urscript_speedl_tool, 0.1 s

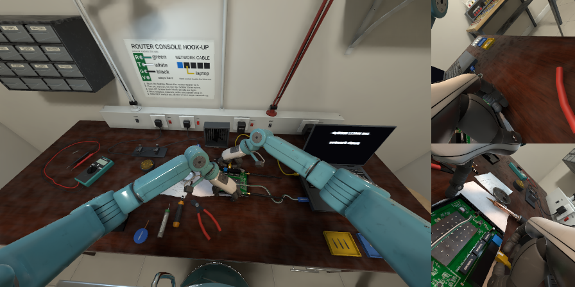R 64 565 382, 0 100 0, -98 0 17, 11, tips 18 28 107, 17 65 108, 6 44 74. L 36 558 239, 0 100 0, -97 0 24, 47, tips 14 -15 125, 21 -77 126, 4 -78 125. Base. Head 3 47. Camera 1324, 0 73 69, 100 0 0

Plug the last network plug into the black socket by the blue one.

speedl(in_tool([0.000, 0.000, 0.000, 0.00, 0.00, 0.00]), a=5) # right
rq_move(226) # right
set_thumb([0.000, 0.000, 0.000]) # right
set_index([0.000, 0.000, 0.000]) # right
set_middle([0.000, 0.000, 0.000]) # right
speedl(in_tool([-0.011, 0.006, 0.000, 0.00, 0.00, 0.10]), a=5) # left
rq_move(130) # left
set_thumb([0.000, 0.000, 0.000]) # left
set_index([0.000, 0.000, 0.000]) # left
set_middle([0.000, 0.000, 0.000]) # left
set_base([0.000, 0.000, 0.00])
set_head([0.00, 0.00])
